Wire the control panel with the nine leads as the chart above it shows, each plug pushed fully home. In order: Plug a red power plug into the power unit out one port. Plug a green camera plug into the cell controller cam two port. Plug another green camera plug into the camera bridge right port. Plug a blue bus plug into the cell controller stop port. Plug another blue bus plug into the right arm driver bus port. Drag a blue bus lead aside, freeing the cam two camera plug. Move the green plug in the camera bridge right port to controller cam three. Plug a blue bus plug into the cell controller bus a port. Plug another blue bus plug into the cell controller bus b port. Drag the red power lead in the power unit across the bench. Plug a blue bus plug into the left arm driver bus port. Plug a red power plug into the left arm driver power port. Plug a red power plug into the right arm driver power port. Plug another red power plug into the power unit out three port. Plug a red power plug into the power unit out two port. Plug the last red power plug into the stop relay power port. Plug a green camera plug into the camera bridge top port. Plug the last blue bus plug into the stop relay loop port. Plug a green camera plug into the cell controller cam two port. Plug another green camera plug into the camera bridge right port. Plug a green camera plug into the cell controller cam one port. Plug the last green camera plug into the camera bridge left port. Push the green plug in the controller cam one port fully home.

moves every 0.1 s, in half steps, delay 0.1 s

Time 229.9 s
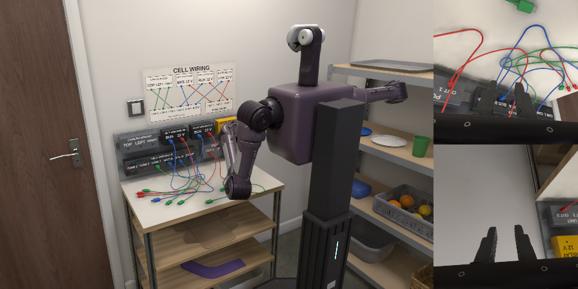C521 R609647676450565558424500434026e701575594 L495657604452582531446500416026e521651512

L405502445498476499500e497500476
L403506448500474500500e489498483
L403512453500474500500
L402514459500472500500
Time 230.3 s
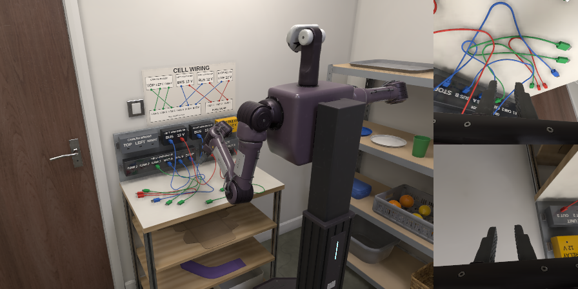C521 R609647676450565558424500434026e701575594 L474658592448583521463500407026e519650508

L400518462500472500500
L399520464500472500500
L399520464499472502500
L399520467499472502500
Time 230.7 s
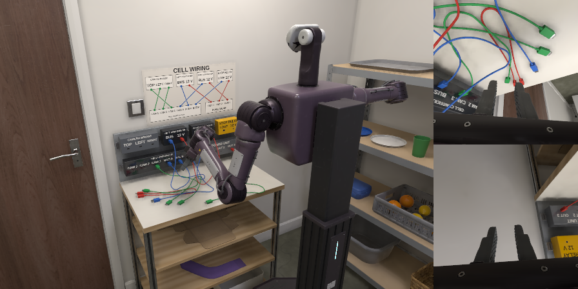C521 R609647676450565558424500434026e701575594 L452663584446583509483500401026e509647506

L401522468500472500500
L403524473502472501500
L409528486502474501500
L414534498501476498500
